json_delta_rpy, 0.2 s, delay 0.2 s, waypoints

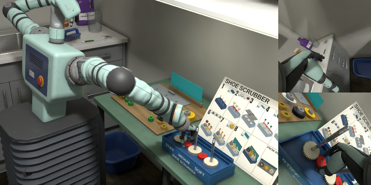R 331 -546 68, 0 -7 -100, 100 -3 0, 20, tips 13 16 105, 13 60 106, 5 38 53. L 380 450 343, 0 0 -100, -76 -64 0, 81, tips 13 10 103, 18 -89 104, 3 -90 105. Base. Camera -543 -1285 862, 57 69 -45, 78 -63 2

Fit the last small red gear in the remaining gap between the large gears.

{"right": {"position": {"x": 0.6, "y": -1.1, "z": 9.3}, "rotation": {"roll": -0.1, "pitch": 0.1, "yaw": 0.3}, "grip": 0.34, "thumb": {"thumb_x": 0.1, "thumb_y": -6.8, "thumb_z": 0.0}, "index": {"index_x": -0.2, "index_y": 7.7, "index_z": -0.1}, "middle": {"middle_x": 0.0, "middle_y": -1.0, "middle_z": 3.0}}, "left": {"position": {"x": 0.1, "y": 0.4, "z": -0.1}, "rotation": {"roll": 0.1, "pitch": 0.0, "yaw": 0.0}}}
